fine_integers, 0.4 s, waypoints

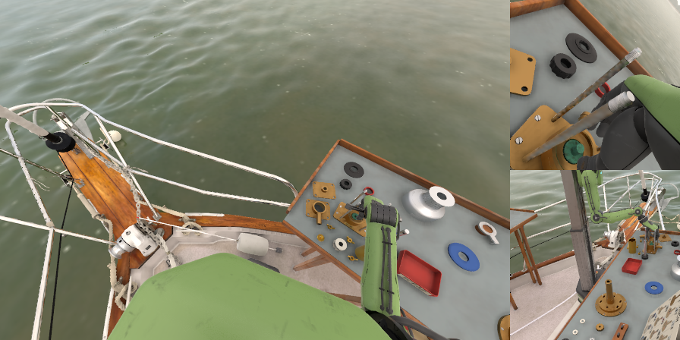R 494 -309 82, -4 -12 -99, 96 -28 -1, 32, tips 15 22 125, 24 70 125, 7 70 125, -10 40 66. Base. Camera 116 24 772, 52 19 -83, 34 -94 0
49434,-30866,8172,24573,18351,-1590,3243,1546,2239,12477,2377,6992,12509,651,6971,12537,-977,4040,6582,0,0,0

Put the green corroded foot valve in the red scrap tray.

49436,-30835,5399,24318,18669,-1474,2622,1546,2695,12378,2377,6743,12508,651,6624,12437,-978,4069,6559,11,0,2
